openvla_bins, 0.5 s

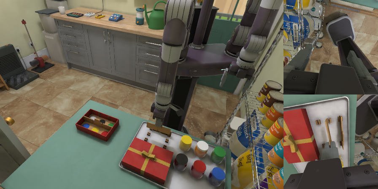R 85 145 796, -4 77 64, 36 -58 73, 2. L 455 -40 801, -4 76 64, -92 -28 28, 94. Base. Camera 738, 4 -77 -64

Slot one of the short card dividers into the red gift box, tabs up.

68 108 129 131 80 87 0 128 128 128 128 128 128 255 128 128 128
